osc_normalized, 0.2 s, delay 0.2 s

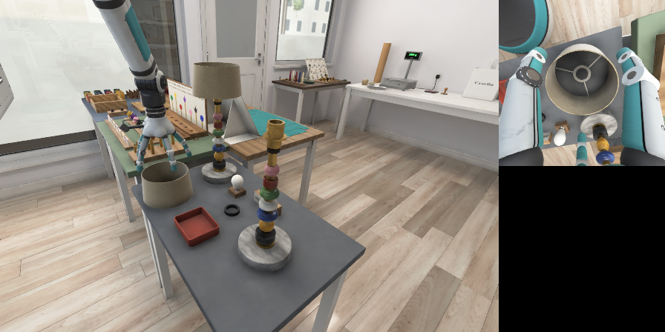R 433 473 156, 0 0 -100, 92 39 0, 158, tips 0 -90 147, 85 -28 147, 53 73 147, -53 73 146, -85 -27 146. Base. Camera 241 -292 528, 53 71 -48, 81 -58 4

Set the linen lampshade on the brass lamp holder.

[0.002, -0.001, -0.156, 0.000, 0.000, 0.000, -1.00, 0.000, 0.000, 0.000, 0.000, 0.000, 0.000, 0.000, 0.000, 0.000, 0.000, 0.000, 0.000, 0.000, 0.000, 0.000, 0.000, 0.000, 0.000]
